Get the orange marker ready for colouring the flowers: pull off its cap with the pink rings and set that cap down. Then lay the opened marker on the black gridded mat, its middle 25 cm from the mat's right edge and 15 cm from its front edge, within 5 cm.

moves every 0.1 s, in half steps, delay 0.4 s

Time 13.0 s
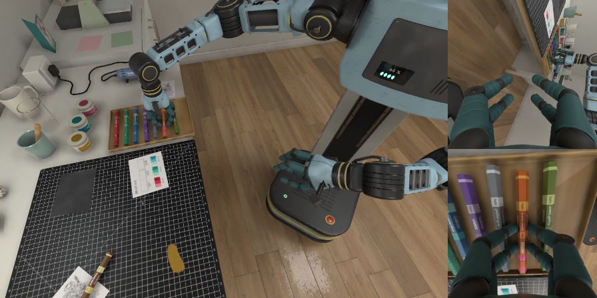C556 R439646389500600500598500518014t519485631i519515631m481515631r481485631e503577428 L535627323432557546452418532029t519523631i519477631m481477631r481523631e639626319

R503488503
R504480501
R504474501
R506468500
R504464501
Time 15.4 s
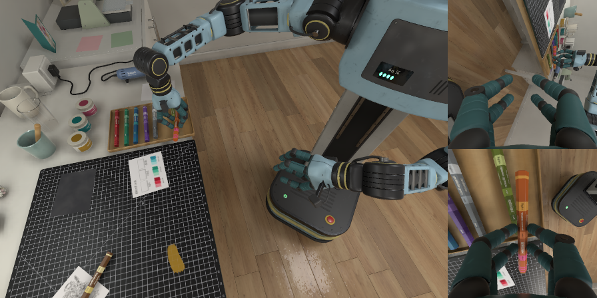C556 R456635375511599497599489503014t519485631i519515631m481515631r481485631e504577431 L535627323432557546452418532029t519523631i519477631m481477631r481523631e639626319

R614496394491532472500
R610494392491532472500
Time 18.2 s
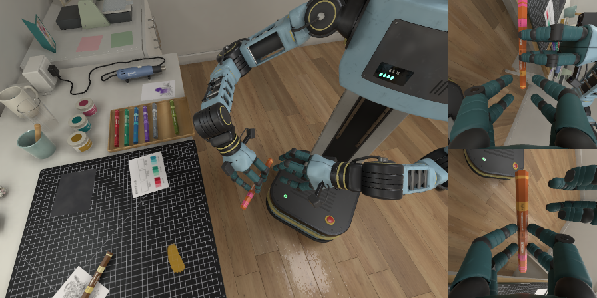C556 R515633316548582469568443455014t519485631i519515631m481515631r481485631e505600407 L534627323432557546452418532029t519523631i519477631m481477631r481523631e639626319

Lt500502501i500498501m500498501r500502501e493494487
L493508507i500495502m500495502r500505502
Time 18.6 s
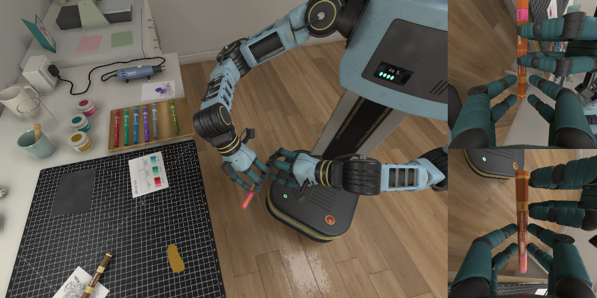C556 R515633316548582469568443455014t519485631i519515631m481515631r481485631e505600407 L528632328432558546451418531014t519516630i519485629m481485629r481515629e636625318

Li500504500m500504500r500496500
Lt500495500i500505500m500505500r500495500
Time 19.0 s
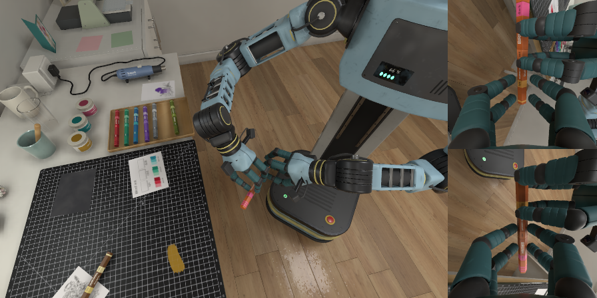C556 R515633316548582469568443455014t519485631i519515631m481515631r481485631e505600407 L526634329432558546451418531021t519519631i519482631m481482631r481518631e636624317

Lt500488495i500518492m500518492r500482492
Lt500477487i500534478m500534478r500467478
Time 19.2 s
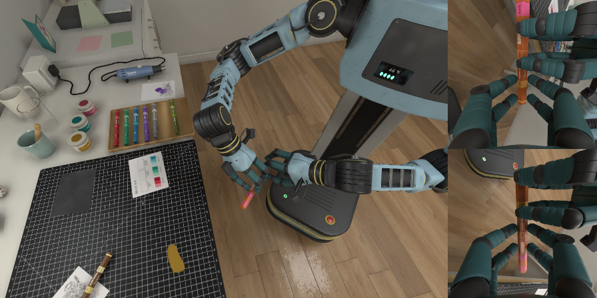C556 R515633316548582469568443455014t519485631i519515631m481515631r481485631e505600407 L526634329432557546452418531014t519515631i519485631m481485631r481515631e636624317

Lt500470479i500543465m500543465r500458465
Lt500471481i500542466m500542466r500459467
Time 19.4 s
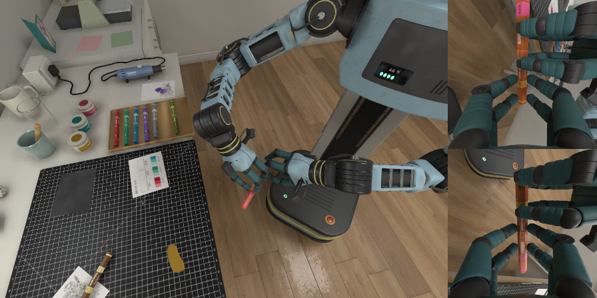C556 R515633316548582469568443455014t519485631i519515631m481515631r481485631e505600407 L526634329432557546452418530012t519514632i519486632m481486632r481514632e636624317

Ri500497499
Rt500501500 Lr500460468
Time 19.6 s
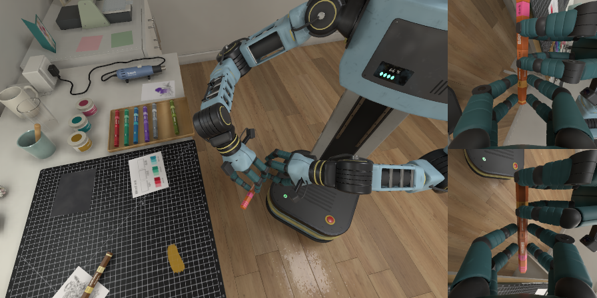C556 R515633316548582469568443455014t519485631i519515631m481515631r481485631e505600407 L526634329432557546452418530009t519512631i519487631m481487631r481512631e636624317

hold
hold
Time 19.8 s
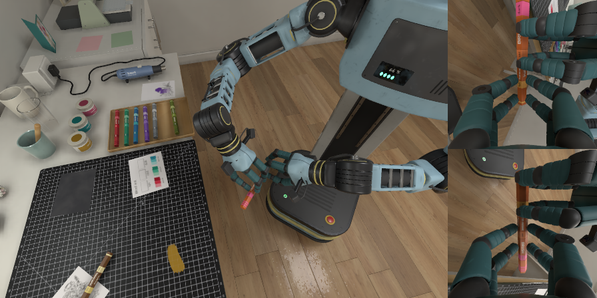C556 R515633316548582469568443455014t519486631i519515631m481515631r481486631e505600407 L526634329432557546452418530007t519511630i519488631m481488631r481511630e636624317

R497498489500500503500i500498500m500499500r500501500
R488500478503500506500t500500499i500501500m500501500r500499500 L503498500499500499500
R479500464504500507500t500498500i500502500m500502500r500498500 L501498501496500493500
R476500458506500508500t500495500i500505500m500505500r500495500 L501496501491500486500e481488476
R475500454506500508500 L499496501484500476500e468478458
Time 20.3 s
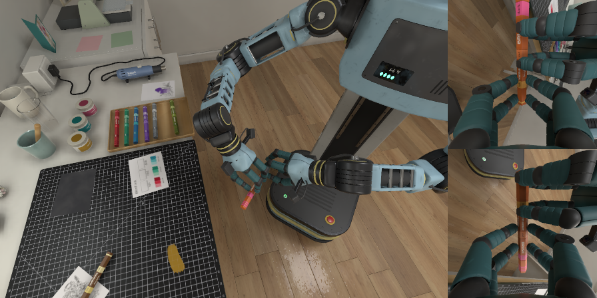C556 R515633316548582469568443455014t519486631i519515631m481515631r481486631e505600407 L526634329432557546452418531007t519511630i519488631m481488631r481511630e636624317

R475498454506500508500 L499494501478500468500t500473483
R475498454506500508500t500498500r500498500 L497494503475500463500e441458449
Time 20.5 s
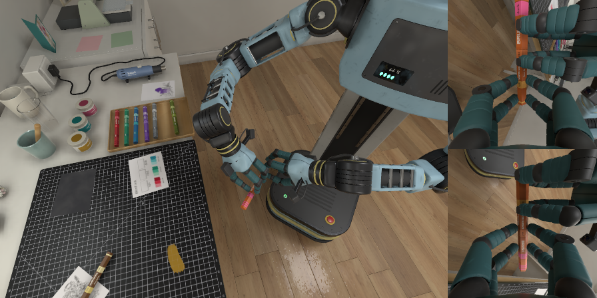C556 R514633315547582469569443455014t519486631i519515631m481515631r481486631e505600406 L526634329432557546452418531007t519511630i519487631m481488631r481511630e636624316

R473498455506500508500 L497494503473500461500e436450451
R476500458506500508500r500499500 L500494503475500465500
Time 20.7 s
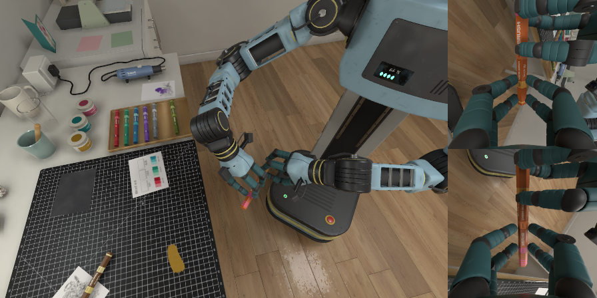C556 R512634312546584470570445454018t519484631i519518631m481517631r481484631e505600402 L526634329434560545449420532007t519511630i519487631m481488631r481511630e635624316

R479500464504500507500r500499500 L500494500479500472500e452456466
R485498475503500506500 L503496500
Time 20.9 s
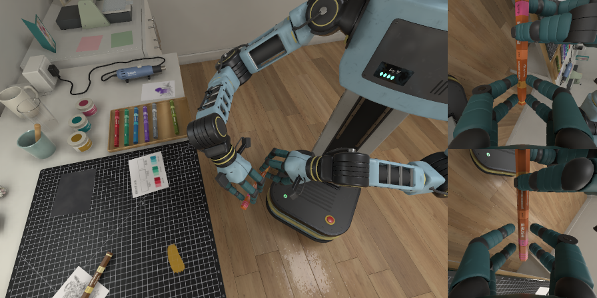C556 R510634309544585472571448453023t519481631i519520631m481520631r481481631e504601397 L526634329439567542444426536007t519511630i519488631m481488631r481511630e632622312

hold
hold
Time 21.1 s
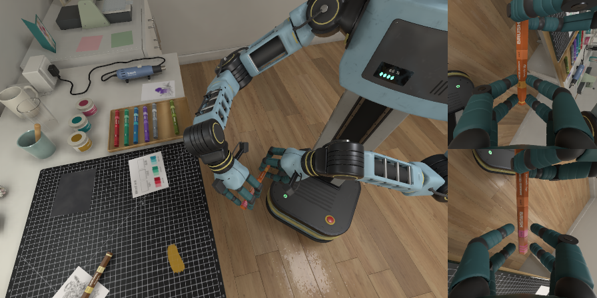C556 R508634305543586474572450452024t519480631i519520631m481520631r481480631e504600392 L525634329446575537436434540007t519511630i519488631m481488631r481511630e627618308

Rt500504500i500495500m500495500r500505500
hold
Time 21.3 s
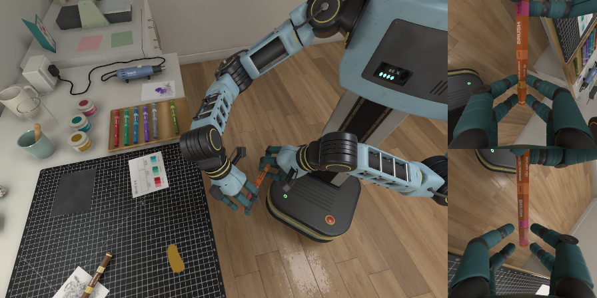C556 R505634302541588475573452451024t519480631i519520631m481520631r481480631e504600388 L525634329453582532431443544007t519511630i519488631m481488631r481511630e623615306

Rt500504500i500495500m500495500r500505500
Rt500504500i500495500m500495500r500505500
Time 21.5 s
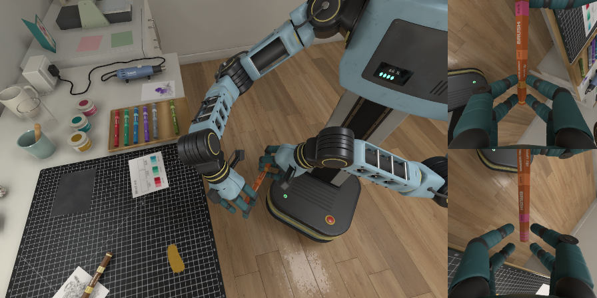C556 R504634300541588476573453451024t519480631i519520631m481520631r481480631e504599386 L525633329456584530429446546007t519511630i519488631m481488631r481511630e622613304

Rt500504500i500499500m500495500r500505500 L503498500500500500500
Rt500504500m500495500r500505500
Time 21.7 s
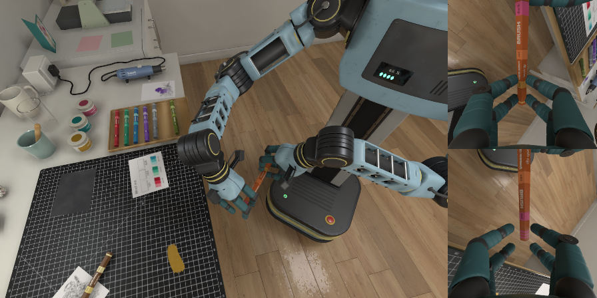C556 R504634300540588476574453451023t519481631i519520631m481519631r481480631e504599386 L526633329456585530429447546007t519511630i519488631m481488631r481511630e621613304

Rt500504500m500495500r500505500
Rt500505500m500495500r500505500
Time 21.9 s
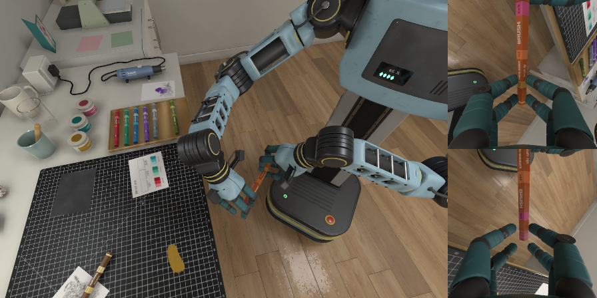C556 R504634300540588476574453451017t519484631i519517631m481516631r481484631e504599386 L526633329456585530429447546007t519511630i519488631m481488631r481511630e621613304

Rt500499500m500495500r500505500
Rm500495500r500505500
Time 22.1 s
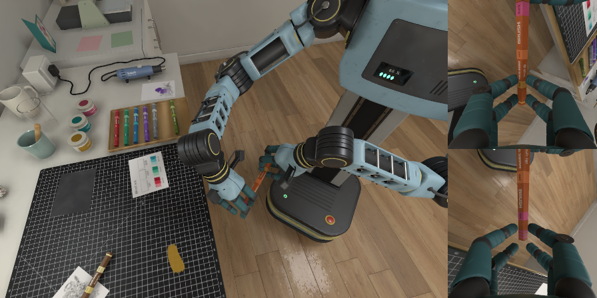C556 R504634300540588476574453451013t519486631i519516632m481513631r481487631e504599386 L525633329456584530429447546007t519511630i519488631m481488631r481511630e621613304

Rt500512495i500480492m500484492r500516492
Rt500524487i500464479m500469478r500531478
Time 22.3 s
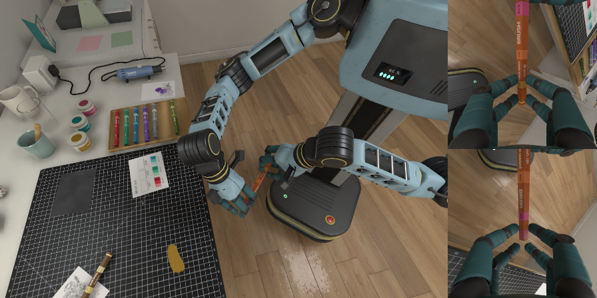C556 R504634300540588476574453451013t519488631i519517632m481510631r481489631e504599386 L526633329456585530429447546007t519511630i519488631m481488631r481511630e621613304

Rt500531479i500455465m500460463r500540463
Rt500529480m500462464r500539464
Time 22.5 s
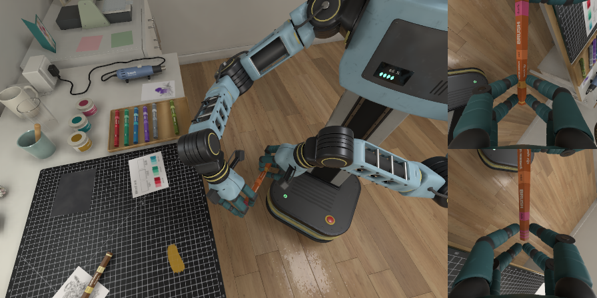C556 R504634300540588476574453451013t519488631i519517632m481507631r481493631e504599386 L526633329456585530429447546007t519511630i519488631m481488631r481511630e621613304

Rm500462465
Rt500528482r500538465 Lt500474484i500542465m500542465r500460469
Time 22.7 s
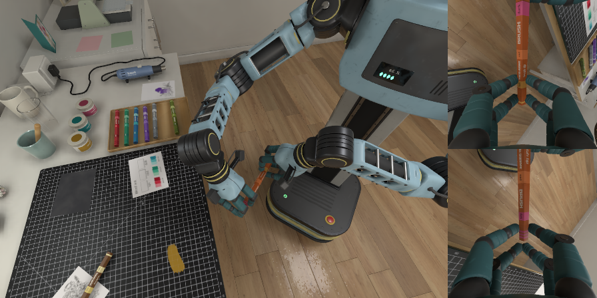C556 R504634300540588476574453451009t519490631i519515631m481505631r481494631e504599386 L526633329456585530429447546007t519511630i519488631m481488631r481511630e621613304

hold
R503498500
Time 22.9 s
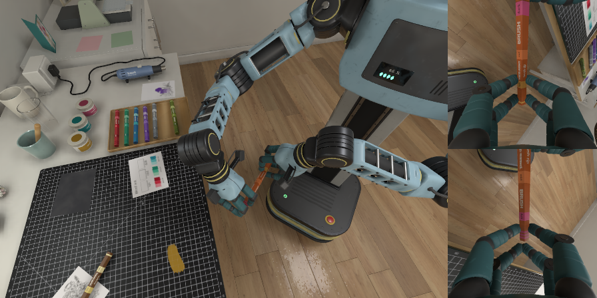C556 R504634300540588476574453451007t519491630i519515631m481504630r481495630e504599386 L526633329456585530429447546007t519511630i519488631m481488631r481511630e621613304

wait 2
R501498496
R497498492
R494498486
R491498483
R488498478
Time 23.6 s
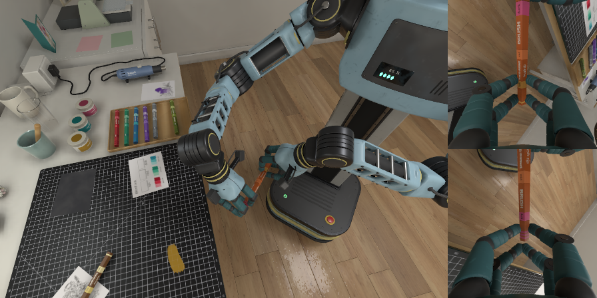C556 R504634300540588475574453451007t519491630i519515631m481504630r481495630e504599386 L526633329456585530429447546007t519511630i519488631m481488631r481511630e621613304

R484500474
R481500468
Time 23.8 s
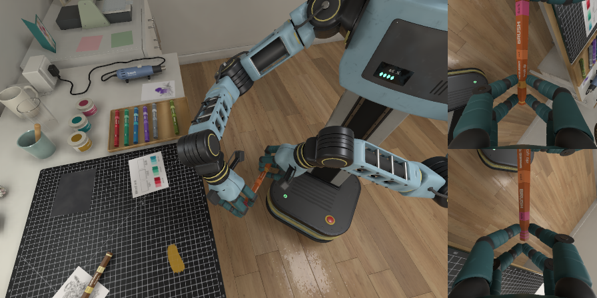C556 R504634300540588476574453451007t519491630i519515631m481504630r481495630e504599385 L525633329456585530429447546007t519511630i519488631m481488631r481511630e621613304

R478498465
R485498472
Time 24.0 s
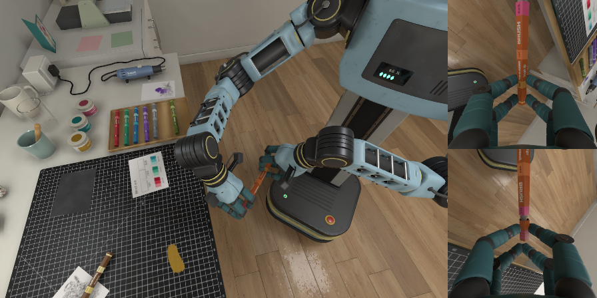C556 R503634298540588476574453451007t519492629i519515631m481504630r481495630e504599384 L526633329456585530429447546007t519511630i519488630m481488631r481511630e621613304

hold
hold
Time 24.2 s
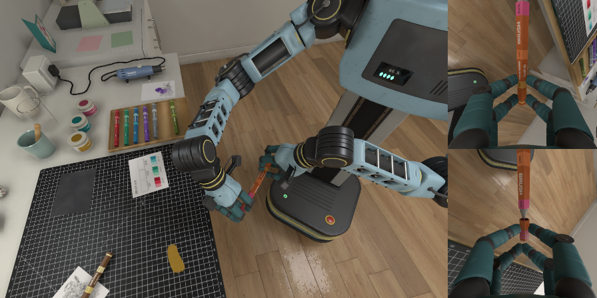C556 R502634296541588476574453451007t519492629i519515631m481504630r481495630e504598381 L526633329456585530429447546007t519511630i519488630m481488631r481511630e621613304

hold
hold
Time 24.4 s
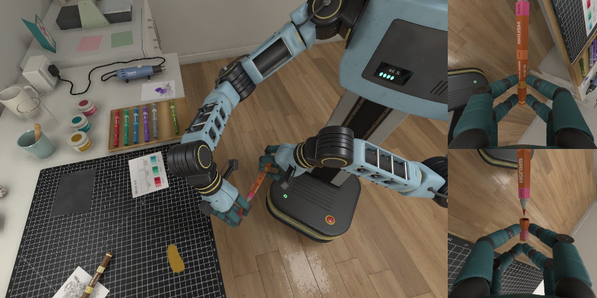C556 R500634293541588476573453451007t519492629i519515631m481504630r481495630e504598378 L526633329456585530429447546007t519511630i519488630m481488631r481511630e621613304

R488498492502498504500
R473498488503496508500
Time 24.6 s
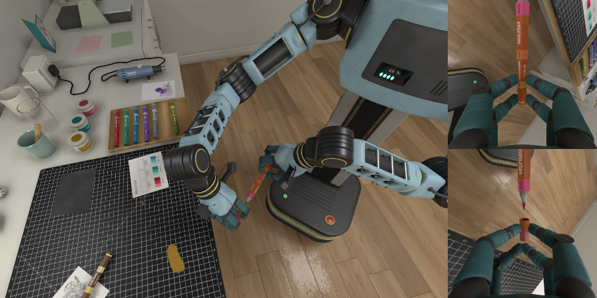C556 R499634292541588476573453451007t519492629i519515631m481504630r481495630e505597376 L526633329456585530429447546007t519511630i519488630m481488631r481511630e621613304

R453496497506488517500
R441494516509482525500
R433492533511478532500
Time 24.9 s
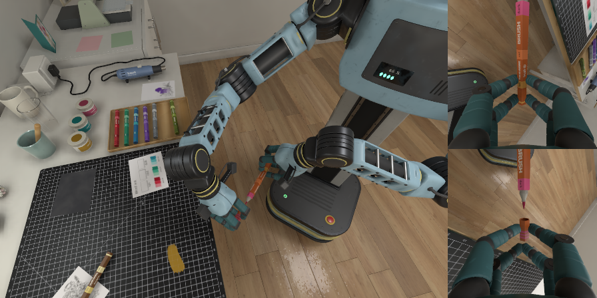C556 R499634292540588476574453451007t519492629i519515631m481504630r481495630e505597376 L526633329456585530429447546007t519511630i519488630m481488631r481511630e621613304

R429490543512476536500
R428490547514474538500t500527483i500455464
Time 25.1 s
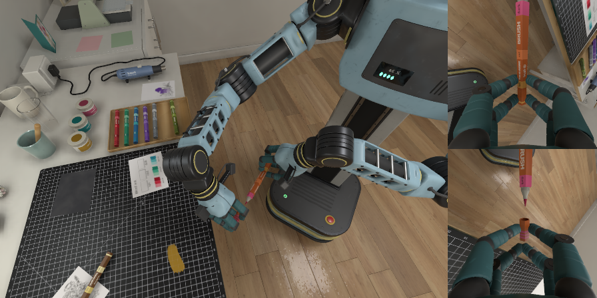C556 R497634291539589476575454452007t519492629i519515631m481504630r481495630e505596374 L526633329456585530429447546007t519511630i519488630m481488631r481511630e621613304

R426492549515474539500
R425492547515474539500
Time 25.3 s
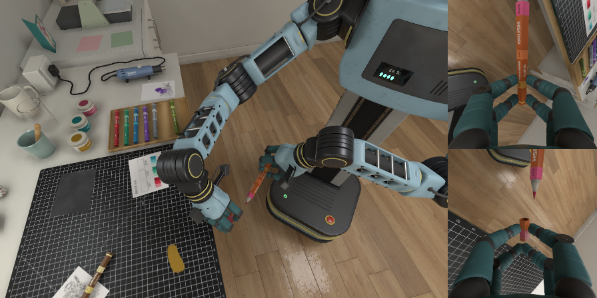C556 R493634291536591480579459454007t519492629i519515631m481504630r481495630e504594372 L526633329456585530429447546007t519511630i519488630m481488631r481511630e621613304

R428496547515474539500
R440514540514474538500
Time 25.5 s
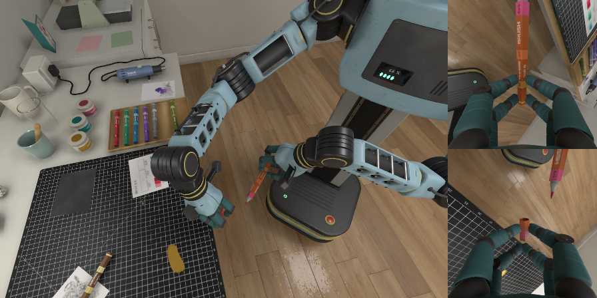C556 R487634294528595484585468458007t519492629i519515631m481504630r481495630e503591372 L526633329456585530429447546007t519511630i519488630m481488631r481511630e621613304

R456538530514476535500
R475554518511480529500 Lt500474485i500542464m500542464
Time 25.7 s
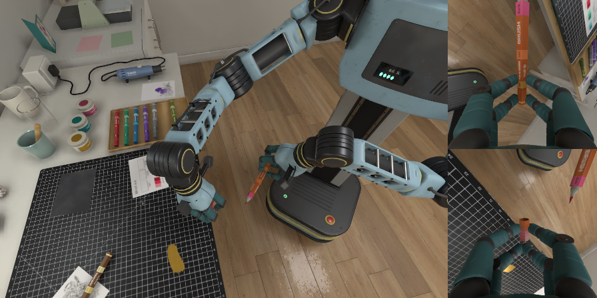C556 R481633298520597490590478463007t519491630i519515631m481504630r481495630e501589373 L526633329456585530429447546007t519511630i519488630m481488631r481511630e621613304

R489558509508486521500
R499548504
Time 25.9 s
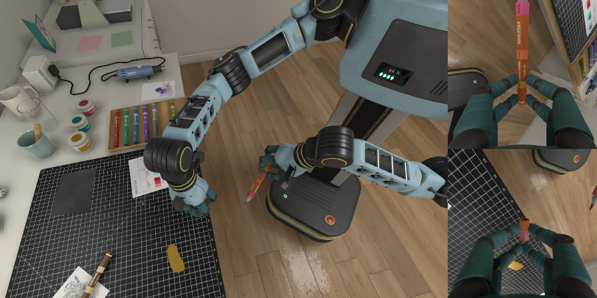C556 R475633302510599494594489469007t519491630i519515631m481504630r481495630e500588375 L526633329456585530429447546007t519511630i519488630m481488631r481511630e621613304

R503538503
R503522503
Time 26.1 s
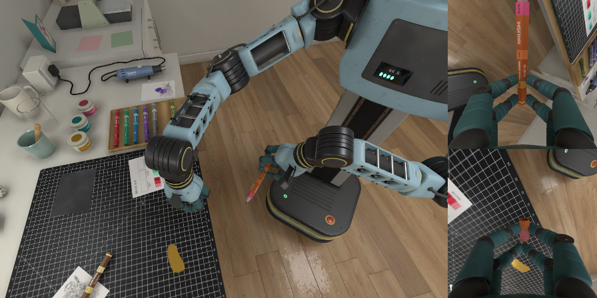C556 R470635305501600498597499475007t519491630i519515631m481504630r481495630e500587376 L526633329456585530429447546007t519511630i519488630m481488631r481511630e621613304

hold
hold
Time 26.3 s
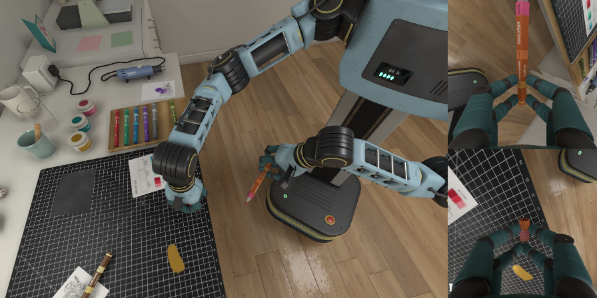C556 R469640306494600501598506480007t519491630i519515631m481504630r481495630e500589376 L526633329456585530429447546007t519511630i519488630m481488630r481511630e621613304

hold
Rt500515493i500473486m500478486r500523486
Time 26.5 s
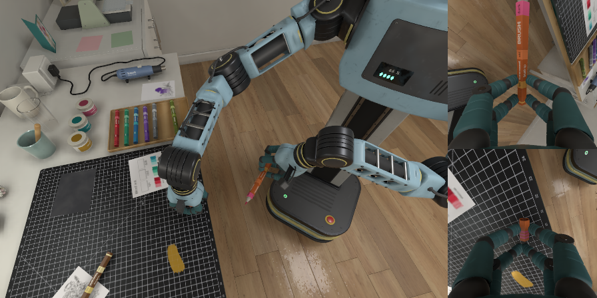C556 R469643306492600502598508481007t519491629i519515631m481504630r481495630e500590377 L526633329456585530429447546007t519511630i519488630m481488630r481511630e621613304

Rt500501500i500501500m500501500r500501500
Rt500498500i500502500m500502500r500498500
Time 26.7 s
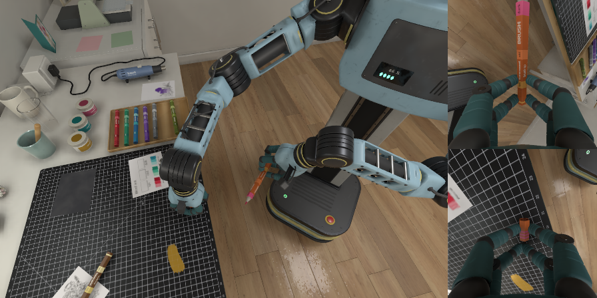C556 R469644306492600502598508481007t519491630i519515631m481504630r481495630e501590377 L526633329456585530429447546007t519511630i519488630m481488630r481511630e621613304

Rt500497500i500504500m500503500r500496500
Rt500492500i500509500m500511500r500488500
Rt500490500i500510500m500511500r500488500
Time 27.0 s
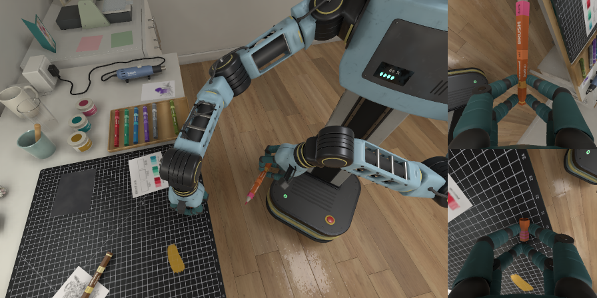C556 R469644306492600502598508481008t519491630i519515631m481505630r481495630e501590377 L526633329456585530429447546007t519511630i519488630m481488630r481511630e621613304

Rt500492500i500511500m500510500
R503500500t500498500i500510501r500495500
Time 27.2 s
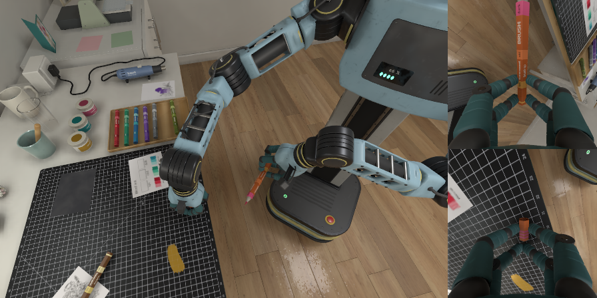C556 R468644306492600502598508481011t519489631i519516631m481507631r481494631e501590377 L526633329456585530429447546007t519511630i519488630m481488630r481511630e621613304

R503488500t500498500i500511501m500505500r500495500
R503466500i500510501
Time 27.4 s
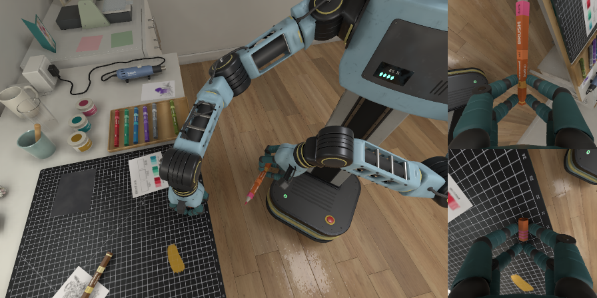C556 R468644306492600502598508481015t519486630i519517630m481510630r481490631e501590377 L526633329456585530429447546007t519511630i519488630m481488630r481511630e621613304

R511436503499502499500
R523408508497506492500i500496500
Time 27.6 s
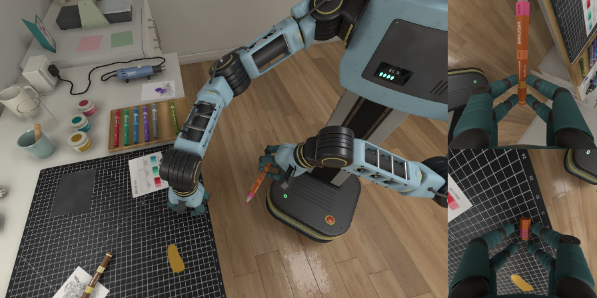C556 R469644306492600502598508481026t519479631i519522630m481517631r481483631e501590377 L526633329456585530429447546007t519511630i519488630m481488630r481511630e621613304

R546404519494512483500i500491500m500501500
R570420525492518473500
